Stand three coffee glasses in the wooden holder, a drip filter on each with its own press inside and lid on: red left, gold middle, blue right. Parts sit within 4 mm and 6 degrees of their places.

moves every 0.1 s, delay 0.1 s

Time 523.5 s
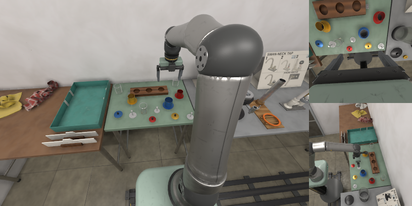C550 R520615381500600500600500510110e531532295

hold
B500505500
B500518500
B500533500
B500539500
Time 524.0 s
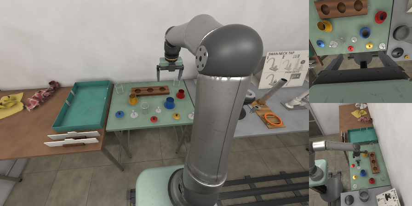C550 R520615381500600500600500510110e533532295

B500533500
B500518500
hold
hold
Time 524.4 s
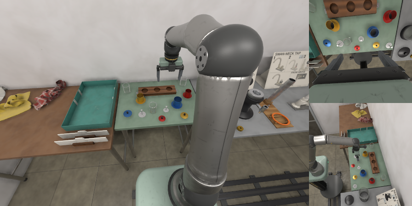C550 R520615381500600500600500510110e532532295

hold
hold
hold
R492505499501500500489
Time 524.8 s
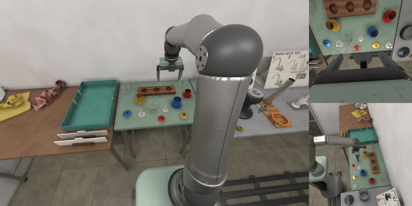C550 R520615381500600500600500510110e531532295

R484512498502499500479
R477525497504497500500
R473537497506496501489
R472544497508496501500
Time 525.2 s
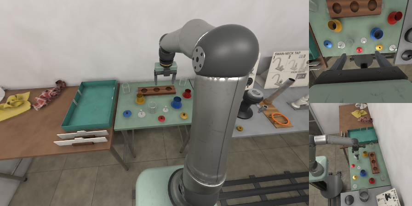C550 R512623380500600505599500513078e530532294

R475547498509496502500
R478548499509495502500
R479548499509495502500
R482544499507496501500
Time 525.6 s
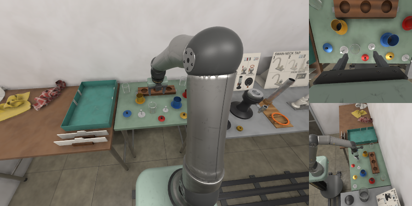C550 R502644380497598517598500520078e526534298

R486537499506497501500
R491528499504498501500
R495519499502498501500
R498512500
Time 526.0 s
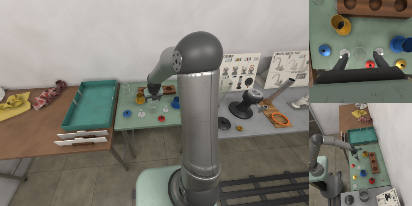C550 R496659379494597524597500524078e522538304

R499507500501500500500
hold
R500501500
hold
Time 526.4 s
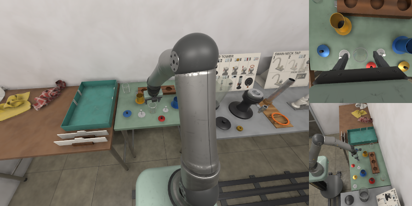C550 R496661379494597525597500524078e521539306

R500500500
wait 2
R500506500
R499513499
R499520499
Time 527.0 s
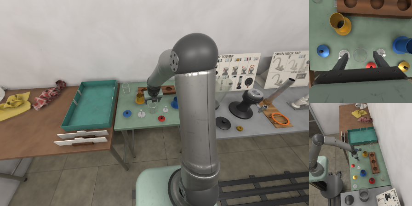C550 R496662379494597525597500524078e521540306

R500523500
R500520500
R500514500
R500509500
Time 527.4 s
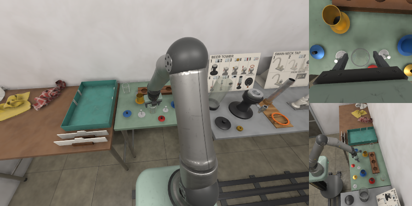C550 R495671379494597525597500524078e518544311

R500505500
hold
hold
R500500500500500500469
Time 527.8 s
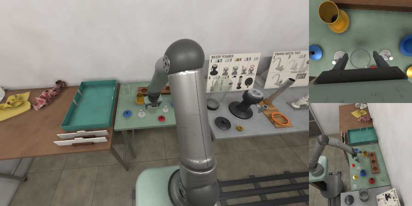C550 R495674379494597525597500524078e518545313

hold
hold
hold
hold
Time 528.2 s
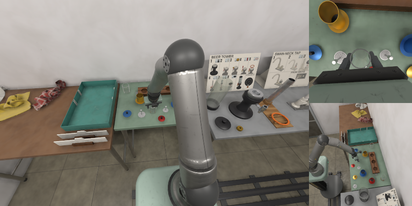C550 R495674379494597525597500524055e518545313

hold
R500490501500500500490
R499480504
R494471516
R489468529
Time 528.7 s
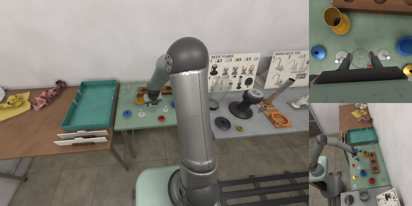C550 R495668380494597525597500524056e519543311

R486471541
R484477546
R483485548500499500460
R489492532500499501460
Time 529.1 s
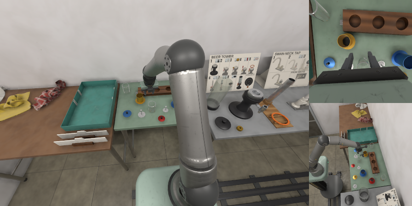C550 R488656398494597525597500524044e518545314

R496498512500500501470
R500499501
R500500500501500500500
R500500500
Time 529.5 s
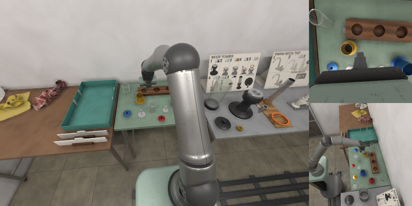C550 R486655404493597525597500525000e518549318

hold
R501500498500500500526
R504501492
R507501482500500500540
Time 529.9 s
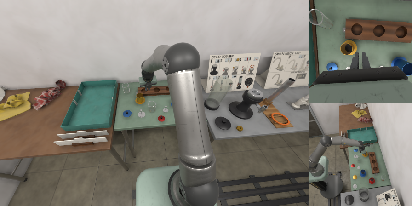C550 R487655403493597525597500525024e518549318

R511501468500500500526
R514502460500500500529
R514505462
R511508469
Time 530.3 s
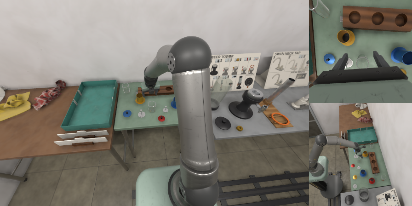C550 R492656389493597525597500525079e520542310

R507510480
R504510488
R502508495
R501505498
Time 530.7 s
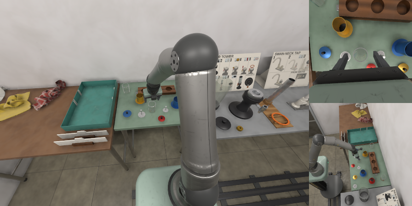C550 R495660381493597525597500525079e521539306

hold
hold
hold
R499507500
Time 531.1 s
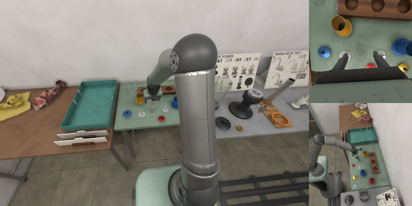C550 R495661381493597525597500525079e521540307

R499514500
R499520499
R499523499
R500521500
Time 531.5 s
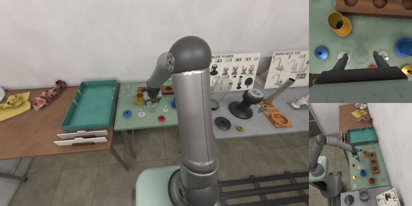C550 R494668381493597525597500525079e520542310

R501516501
R501509500
R500505500
hold
